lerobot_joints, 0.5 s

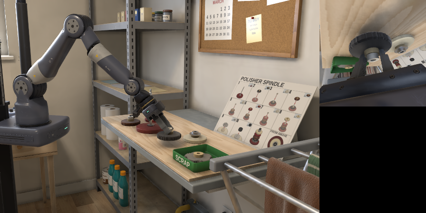R joints 3 50 80 -2 10 3, 705 -40 917, 65 -5 -76, 7 100 0, 34. Torso joints 511. Base. Camera 950 -1282 1277, -22 95 -21, 98 22 0
{"j1.pos": 3.4, "j2.pos": 49.8, "j3.pos": 79.7, "j4.pos": -2.4, "j5.pos": 9.6, "j6.pos": 2.7, "grip.pos": 31, "t1.pos": 510.8, "forward.pos": 0.0, "left.pos": 0.0, "turn_left.pos": 0.0}

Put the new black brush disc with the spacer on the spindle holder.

{"j1.pos": -1.3, "j2.pos": 36.3, "j3.pos": 84.5, "j4.pos": 0.2, "j5.pos": 18.5, "j6.pos": -0.1, "grip.pos": 23, "t1.pos": 510.8, "forward.pos": 0.0, "left.pos": 0.0, "turn_left.pos": 0.0}
